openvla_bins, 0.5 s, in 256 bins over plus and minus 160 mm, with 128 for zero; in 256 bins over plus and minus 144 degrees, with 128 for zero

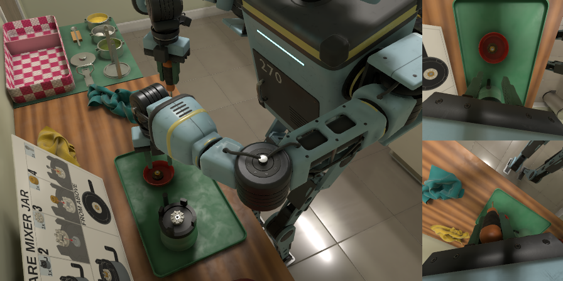R -117 -176 915, -2 68 73, 94 26 -21, 29. L -138 57 881, -2 68 73, 98 -14 16, 41. Base. Camera 821, 2 -68 -73

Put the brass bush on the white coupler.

128 128 128 128 128 128 0 115 129 176 128 121 121 96 128 128 128
